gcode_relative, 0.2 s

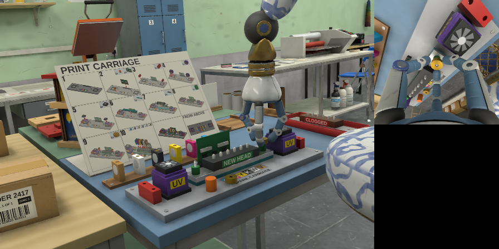R 396 89 51, 3 0 -100, -100 -8 -3, 29, tips 0 -23 146, 19 11 146, -20 12 146. Base. Camera -181 703 304, 80 -55 -24, -59 -81 -8

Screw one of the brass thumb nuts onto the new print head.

G91 G1 X0.1 Y0.3 Z-0.2 A-0.2 B0.0 C0.6 S28.9
